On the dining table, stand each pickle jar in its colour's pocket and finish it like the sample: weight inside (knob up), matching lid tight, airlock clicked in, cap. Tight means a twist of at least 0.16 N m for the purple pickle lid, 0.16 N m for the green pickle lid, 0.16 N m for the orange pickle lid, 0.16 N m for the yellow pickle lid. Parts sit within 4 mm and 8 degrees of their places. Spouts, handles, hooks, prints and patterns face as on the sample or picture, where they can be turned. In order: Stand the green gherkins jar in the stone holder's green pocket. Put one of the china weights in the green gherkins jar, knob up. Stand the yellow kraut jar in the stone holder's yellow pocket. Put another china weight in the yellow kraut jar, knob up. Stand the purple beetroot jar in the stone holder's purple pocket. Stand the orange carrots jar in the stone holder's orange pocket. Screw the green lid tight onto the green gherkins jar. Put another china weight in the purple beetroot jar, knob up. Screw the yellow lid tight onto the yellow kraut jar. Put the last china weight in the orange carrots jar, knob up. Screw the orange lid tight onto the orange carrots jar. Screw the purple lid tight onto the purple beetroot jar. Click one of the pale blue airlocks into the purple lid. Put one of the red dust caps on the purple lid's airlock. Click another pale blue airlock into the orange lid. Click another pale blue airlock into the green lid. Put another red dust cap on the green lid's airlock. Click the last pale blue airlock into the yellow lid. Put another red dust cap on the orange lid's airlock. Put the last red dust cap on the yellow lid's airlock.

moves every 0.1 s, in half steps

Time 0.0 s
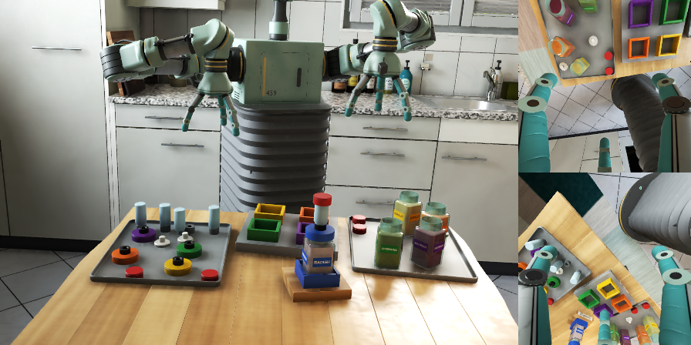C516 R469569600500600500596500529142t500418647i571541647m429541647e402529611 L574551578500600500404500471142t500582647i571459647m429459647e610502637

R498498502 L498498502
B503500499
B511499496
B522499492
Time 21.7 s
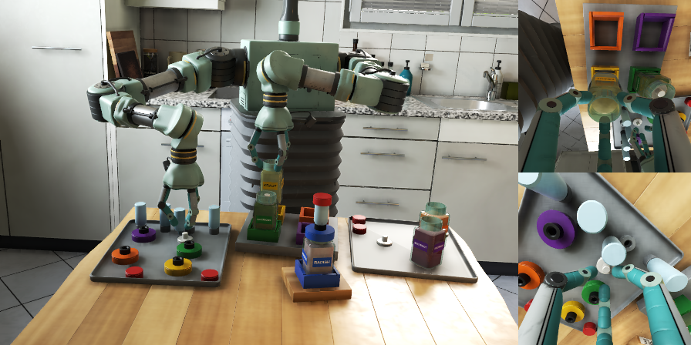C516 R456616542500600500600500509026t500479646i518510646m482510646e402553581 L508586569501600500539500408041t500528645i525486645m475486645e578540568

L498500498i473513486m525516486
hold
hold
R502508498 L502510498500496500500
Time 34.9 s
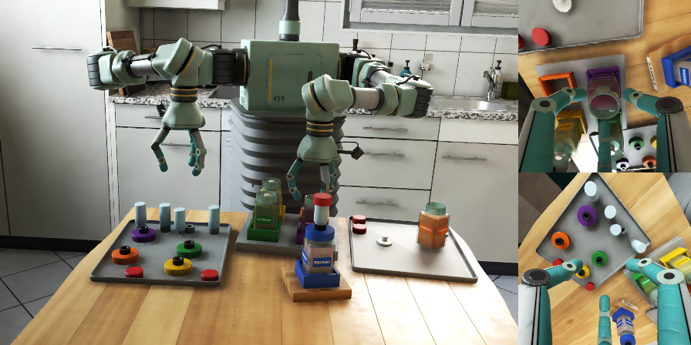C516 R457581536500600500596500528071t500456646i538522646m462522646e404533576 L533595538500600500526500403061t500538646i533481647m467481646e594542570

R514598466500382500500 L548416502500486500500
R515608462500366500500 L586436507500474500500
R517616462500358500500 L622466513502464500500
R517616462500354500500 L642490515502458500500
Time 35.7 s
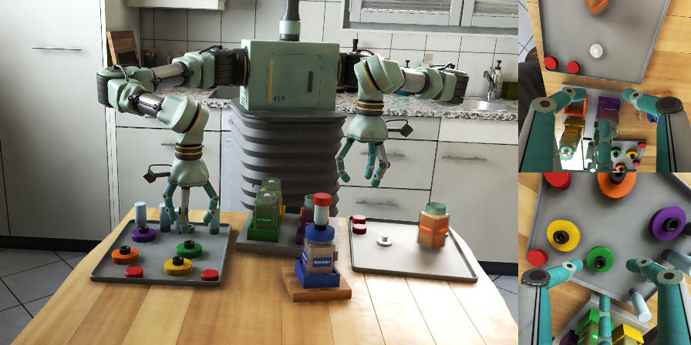C516 R461611527500600501497499600071t500456646i538522646m462522646e411543570 L563584542500600499555499416061t500538646i533481647m467481646e620536580

R507542483498448500500 L651518517502454500500
R504522490 L654518515502454500500
L651518517502454500500
L649522516500456500500
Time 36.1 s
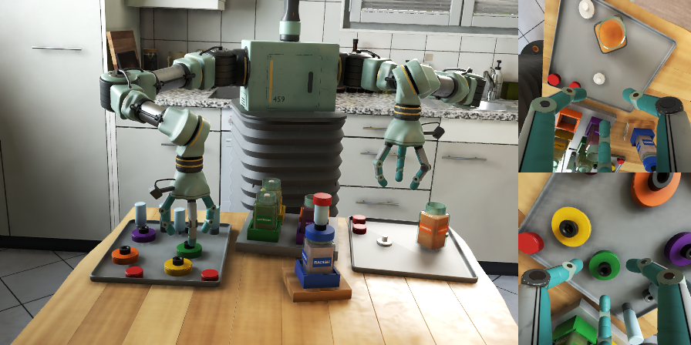C516 R461616525500600500475500597071t500456646i538522646m462522646e412545569 L583586544500600500570500429061t500538646i533481647m467481646e635539590

L640532514500458500500
R501504496 L624542512500464498500
L592550508500474498500
L558548504500484498500
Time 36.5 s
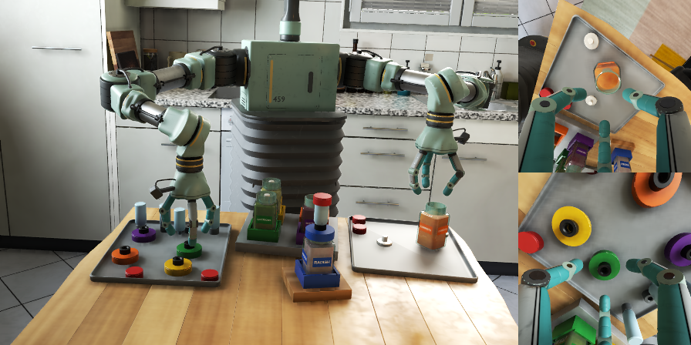C516 R461616525500600500474500597071t500456646i538522646m462522646e412545569 L603591547500600500584500445061t500538646i533481647m467481646e645542601

L529536499500492500500
L513522498
hold
hold
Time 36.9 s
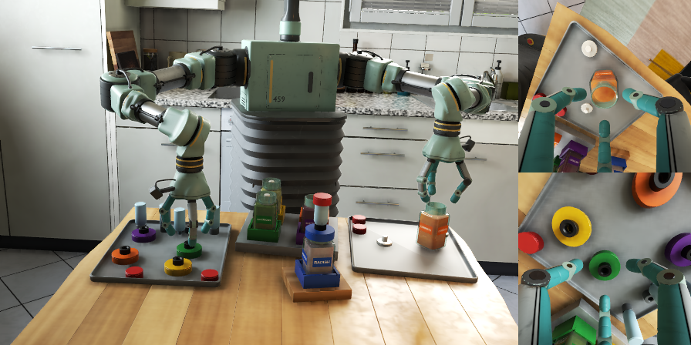C516 R461616525500600500474500597071t500456646i538522646m462522646e412545569 L608595548500600500586500450061t500538646i533481647m467481646e646544603

hold
hold
L503510496
L502518498
L502534498
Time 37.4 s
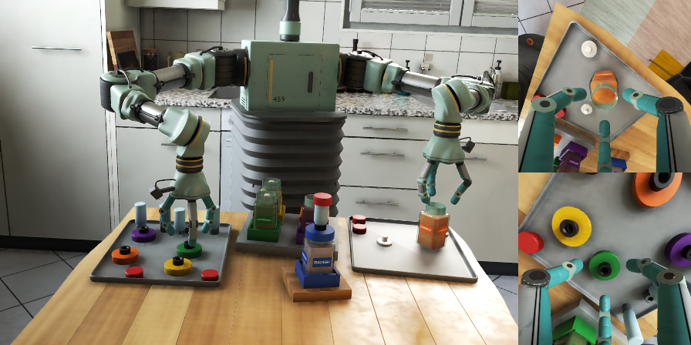C516 R461616525500600500474500597071t500456646i538522646m462522646e412545569 L608597548500600500586500450061t500538646i533481647m467481646e646545603

L500544498
L500544498
L501538496
L501526496
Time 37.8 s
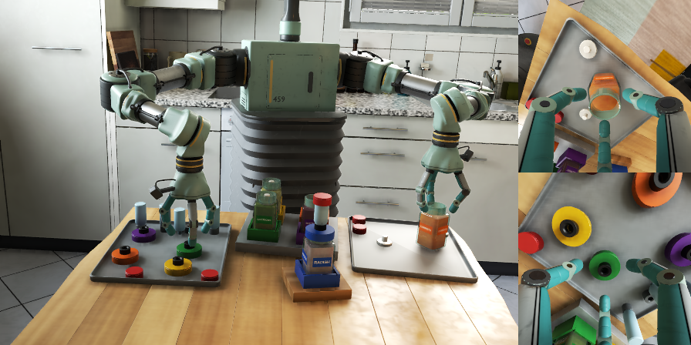C516 R461616525500600500474500597071t500456646i538522646m462522646e412545569 L608602548500600500586500450061t500538646i533481647m467481646e646548603

hold
hold
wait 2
Lt500497500i497502500m503502500
Lt500491500i496503500m508505500
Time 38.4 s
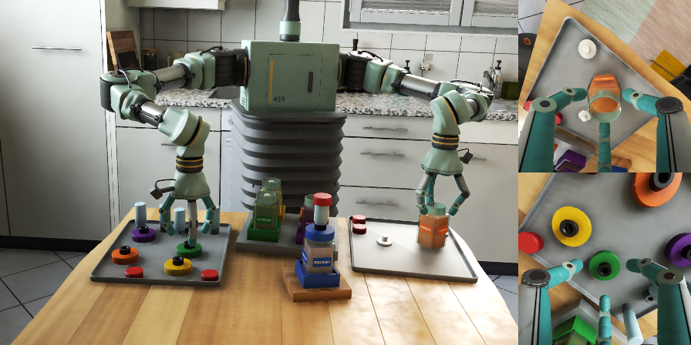C516 R461616525500600500474500597071t500456646i538522646m462522646e412545569 L608603548500600500586500450061t500538646i533481647m467481646e646549604

Lt500494500
Lt500496500i496502500m504502500
Lt500497500i496502500m503501500
Lt500500501i498501500m500500501
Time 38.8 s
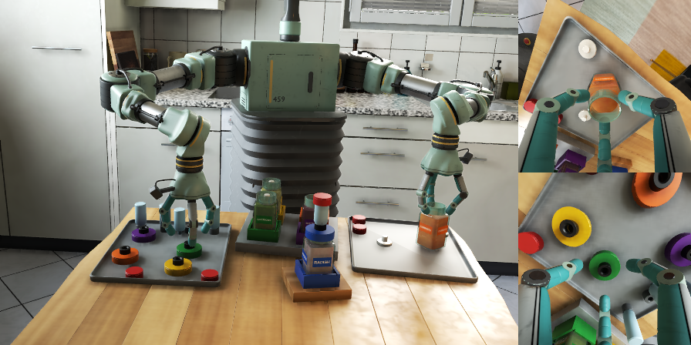C516 R461616525500600500474500597071t500456646i538522646m462522646e412545569 L608603548500600500586500450047t500531646i528484646m473484646e646549604

Lt500488496i485509494m516509494
Lt500477490i472516485m530517484
L500502498t500474487i470517481m533519479
L496488497t500479491i475514487m527516485
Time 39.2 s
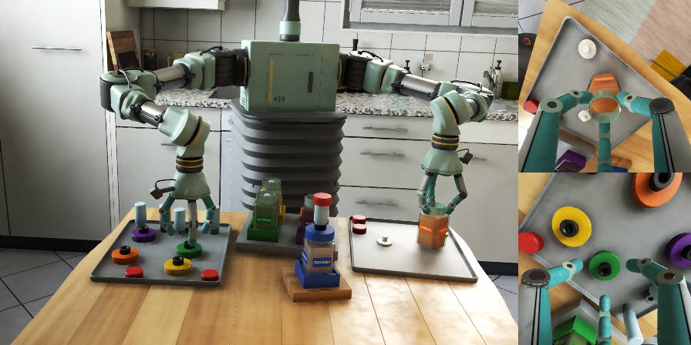C516 R461616525500600500474500597071t500456646i538522646m462522646e412545569 L608603548500600500586500450040t500528645i524486645m475486646e646549604

L486472500500504500500t500482492i478512489m524514487
L456452506500512500500t500484494i480511491m522513489
L420442516500524500500t500485494i481510491m521512489
L386438525500534500500i482510492m521512490
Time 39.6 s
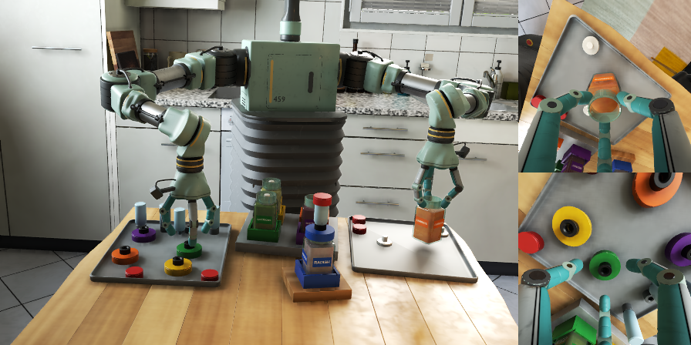C516 R461616525500600500474500597071t500456646i538522646m462522646e412545569 L604598549500600500584500446041t500528645i524486645m475486646e645546602

L365444531500540500500t500486494i483510492m520512490
L352452533500542500500t500486495m519511491
L347460536502544500500i483509493
L345464536502544500500
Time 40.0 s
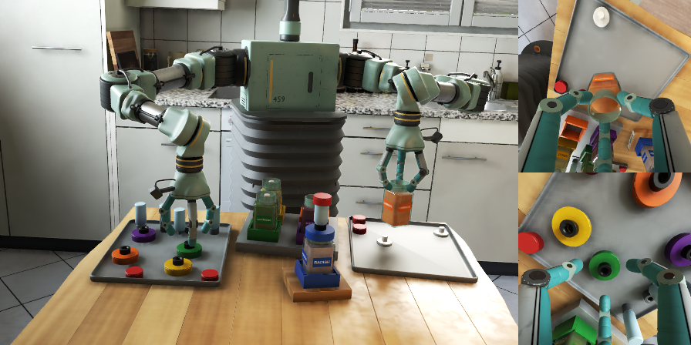C516 R461616525500600500474500597071t500456646i538522646m462522646e412545569 L583591554500600499571499430041t500529646i525486645m475486646e638542594

L345468538502546500500
L343472537500546500500e399484425
L343478537500546500500
L345486536500544500500t500487495i484508493m518511492
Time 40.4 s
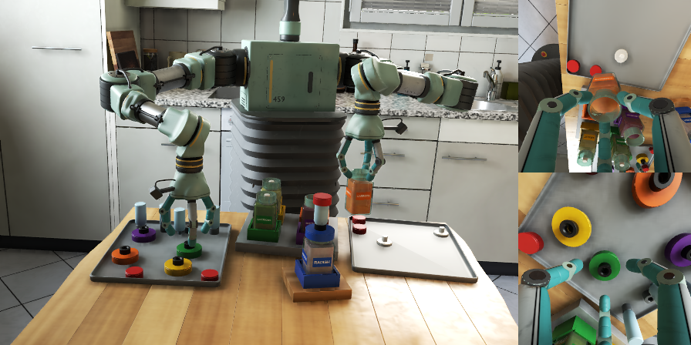C516 R461616525500600500474500597071t500456646i538522646m462522646e412545569 L560586560501600500553499415041t500529646i525486645m475486646e624540582

L354494533502542502500
L379500529502534502500m518510492
L409504521502526502500
L445502513500516500500
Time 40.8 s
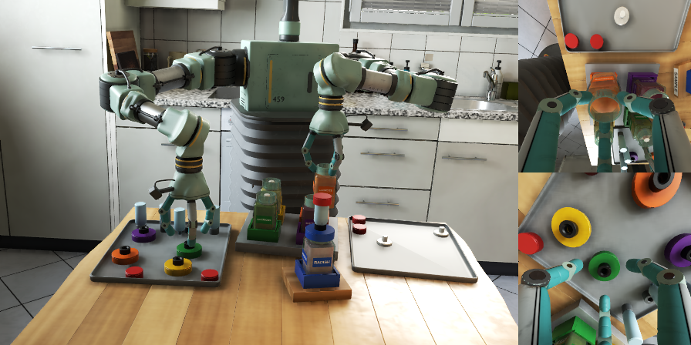C516 R461616525500600500474500597071t500456646i538522646m462522646e412545569 L542585564500600500537500407041t500529646i525486645m475486646e609540575

L473502505
hold
hold
hold
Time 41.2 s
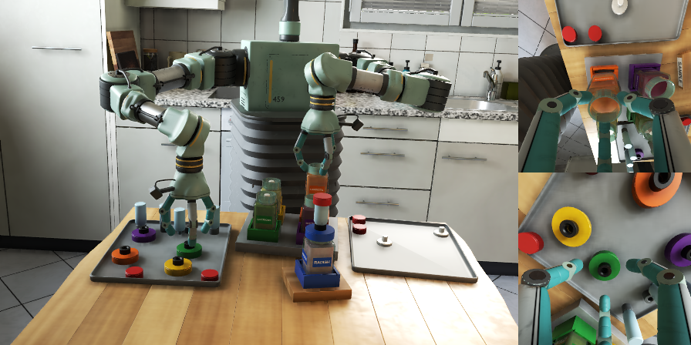C516 R461616525500600500474500597071t500456646i538522646m462522646e412545569 L537586565501600500532500405041t500529646i525486645m475486646e606540573

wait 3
L502500498
hold
hold
R503510496 L502508498500504502500
R503520496 L502520498500510502500
R503538496 L502538498
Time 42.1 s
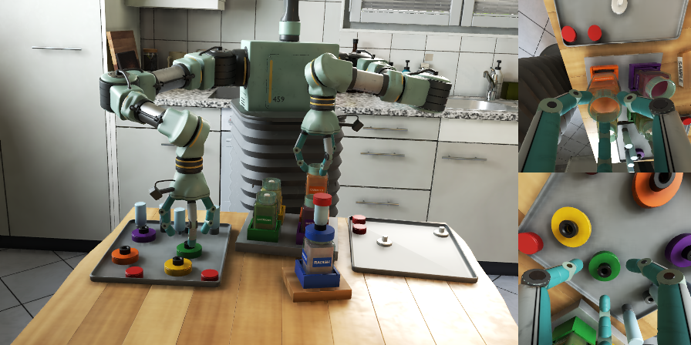C516 R461616525500600500475500597071t500456646i538522646m462522646e413546569 L537586565500600500532500405041t500529646i525486645m475486646e606540573

R503550496 L502552498500510500500
R503552496 L502556498
R503544496 L500554498
L500544498i485508494m518511491
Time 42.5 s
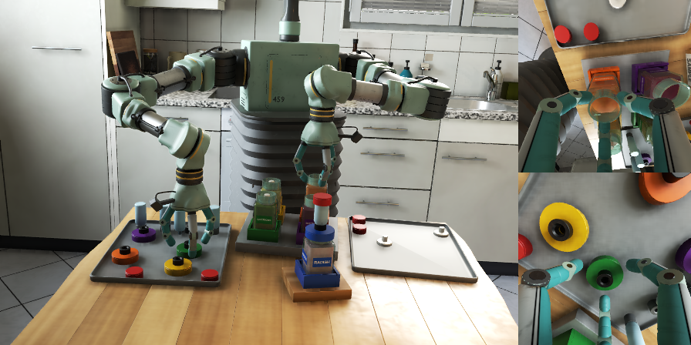C516 R461623525500600500475500597071t500456646i538522646m462522646e414549569 L537593566500600500527500404041t500529646i525486645m475486646e606545574

R501516496 L500534498
hold
hold
hold
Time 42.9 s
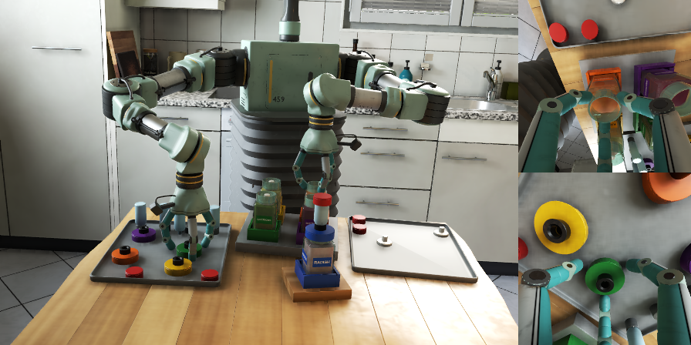C516 R461625525500600500474500597071t500456646i538522646m462522646e414550569 L537598566500600499527499404041t500529646i525486645m475486646e606548574

hold
Rt500508500i493496500m507496500 L502506498t500493498i492504498m509506497
Rt500504500i495497500m505497500 Lt500499500i499500500m500500501
Rt500516497i480488495m520488495 Lt500501500i501499500m499499500
Rt500505500i496498500m504498500 Lt500502500i502498500m498498500
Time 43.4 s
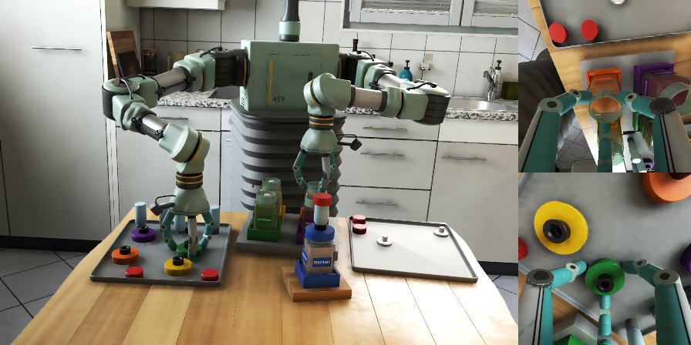C516 R461625525500600500474500597056t500463646i531518645m470518646e414550569 L537598565500600499527499404044t500531646i526486646m474486647e606548575

Rt500500501i501501501m499501501 Lt500503500i503498500m497498500
Rt500512497i486492496m514492496 Lt500505500i505497500m495497500
Rt500524491i471483486m530482485 Lt500505500i505497500
Rt500529487i465479480m535479479 Lm497498500
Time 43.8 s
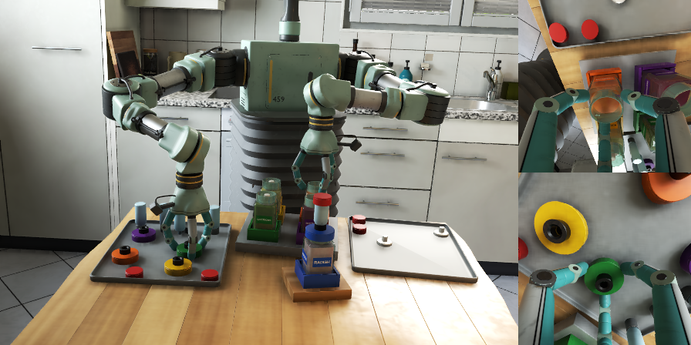C516 R461625525500600500474500597051t500465646i529517646m472517646e414550569 L537598566500600499527499404054t500536646i530483646m470483646e606548575

Rt500525490i469482484m530482484 Lt500501500i502498501
Rt500522492i473484487m527484487 Lm499499500
R504496499502494500500t500520493i475485488m524485488 L500496498
R510484500502484500500t500518494i477486490m523486490 L500482498
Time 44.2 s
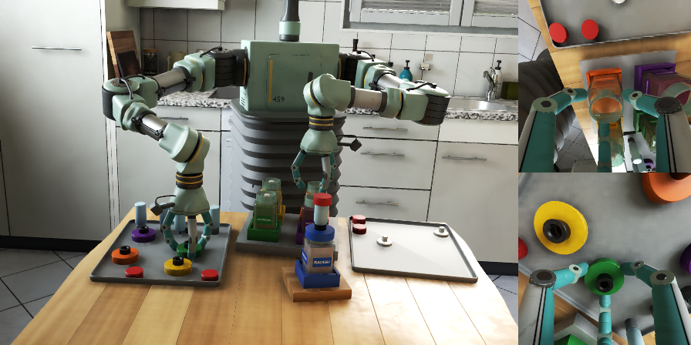C516 R461625525500600500474500597051t500466646i529517646m472517646e414550569 L537598566500600499527499404058t500537646i532481647m468482646e606548575

R522464504500462500500m522487490 L503456496
R537444511500430500500t500517495i478487491m521487491 L505424497
R552428517500400500500i479487491 L529414497
R563420521500378502500m520488491 L567424498502498500500e556448518
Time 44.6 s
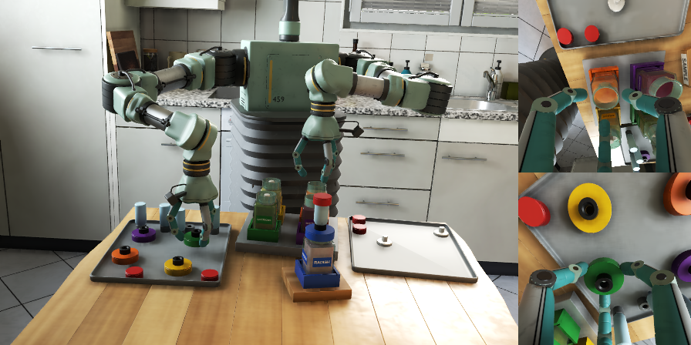C516 R466617527500600500443500582051t500465646i529517646m472516646e414545568 L538588566500600499527499404058t500537646i532481647m468482646e607542574

R569416524502366502500t500517494 L604456498502496500500e593468539
R573416525502360502500 L631490497e612488554
R574416527502358500500t500516495i480488492m519489492 L641522496
R572418527502358500500 L642546499500498500500
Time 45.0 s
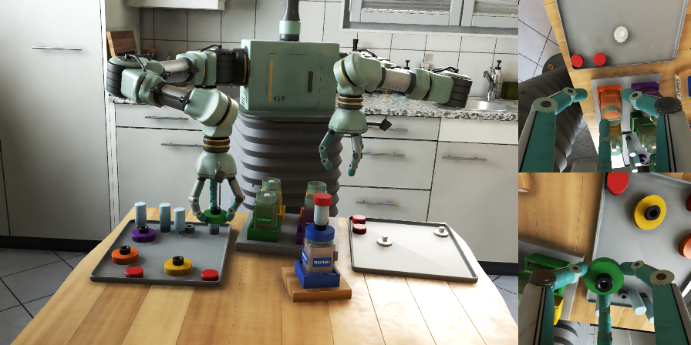C516 R477604531500600500403500526051t500465646i529517646m472516646e419536564 L556586565500600500529500404058t500537646i532481647m468482646e621539580

R570418527502358500500 L640558498500496500500
R571418525502358500500 L638562498
R571430525502356500500 L638568498
R571442525500356500500 L638568498500498500500
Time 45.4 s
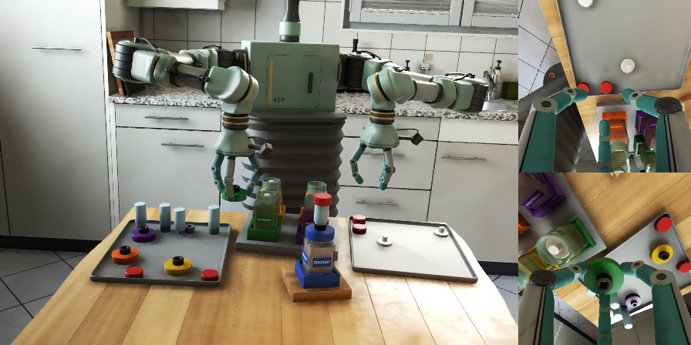C516 R487592535500600500410500456051t500465646i529517646m472516646e424526561 L576594565500600500530500405058t500537646i532481647m468482646e637543593

R570456527500356500500 L639570496500496500500
R570468527502358500500 L639568496
R571478525502360500500 L638568498500496498500
R567484524502364500500 L638568498
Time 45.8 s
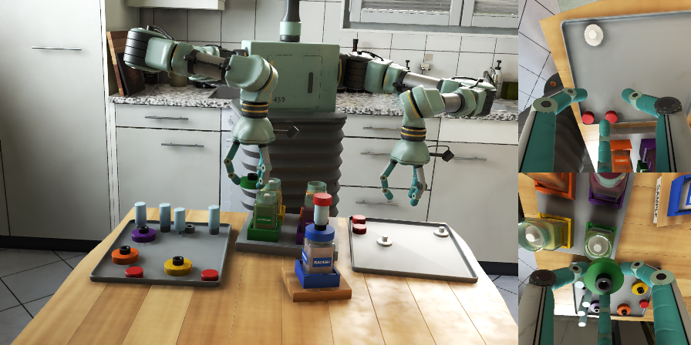C516 R497587539499600500461500408051t500465646i529517646m472516646e432519558 L597604565500600500532500405058t500537646i532481647m468482646e649546606

R559488521502380498500 L635568497500496498500
R546492514500406498500 L631566497
R531496510500436498500 L614558498
R518500503500464500500 L590546498
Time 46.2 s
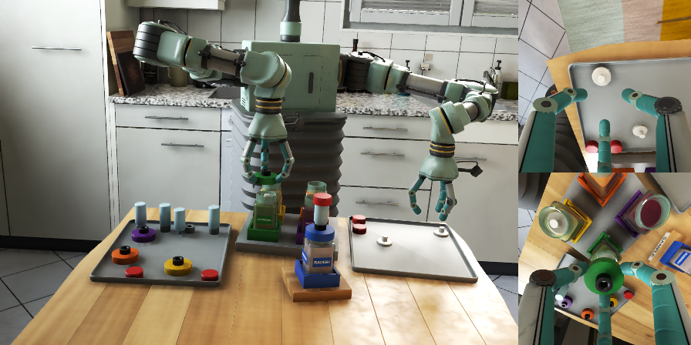C516 R504585542500600500509500400051t500465646i529517646m472516646e438516556 L615613565500600500533500406058t500537646i532481647m468482646e655548618

R508502499 L559530498
L533518498
hold
hold
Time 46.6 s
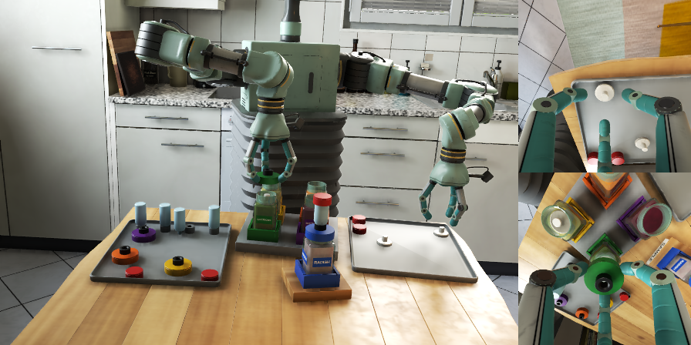C516 R505585542500600500514500401051t500465646i529517646m472516646e439515556 L621616565500600500533500406058t500537646i532481647m468482646e657549621

hold
hold
L501502496
hold
R499502496
R497504495
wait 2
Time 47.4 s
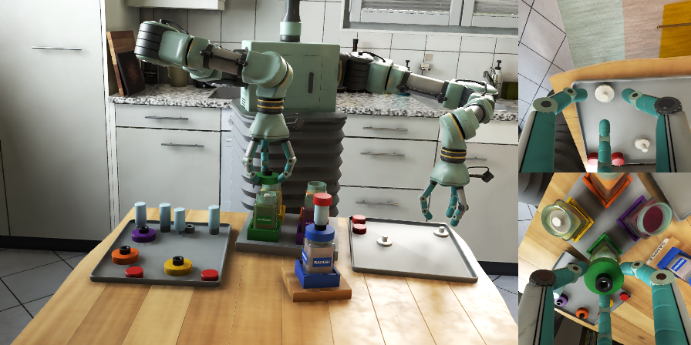C516 R504585542500600500513500401051t500465646i529517646m472516646e439515556 L621616565500600500533500406058t500537646i532481647m468482646e657549621

hold
hold
R501508496500488500500
R501514494500474500500
R501528494500450500500
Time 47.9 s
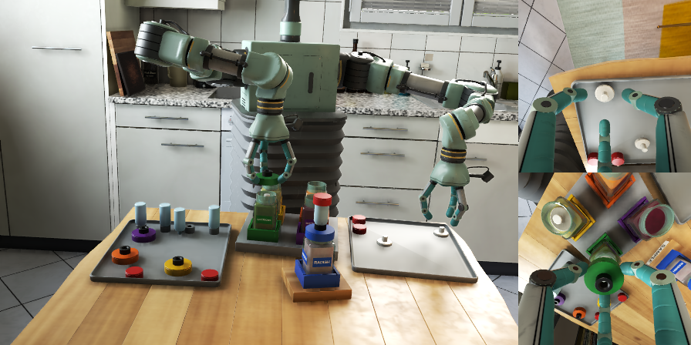C516 R504586542500600500520500402051t500465646i529517646m472516646e439515556 L621616565500600500533500406058t500537646i532481647m468482646e657549621

R501540494500432500500
R499544496500436500500
R499542496500450500500
R499536496
